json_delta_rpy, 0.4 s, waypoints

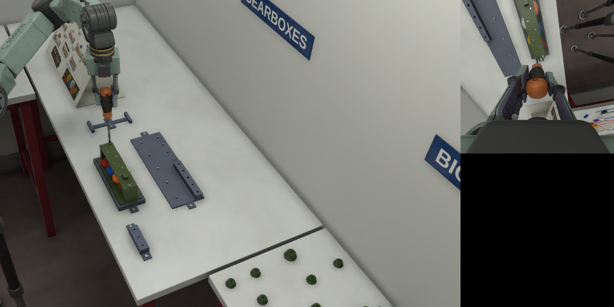R 460 -246 1042, 0 0 -100, -78 63 0, 31. Base. Camera -322 -1193 1921, 63 41 -66, 61 -79 9

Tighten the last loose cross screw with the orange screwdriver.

{"arm": {"position": {"x": -0.1, "y": 1.6, "z": -1.1}, "rotation": {"roll": 0.0, "pitch": 0.0, "yaw": -50.4}, "grip": 0.01}, "base": {"forward": -0.4, "left": -0.3, "turn_left": 0.0}}
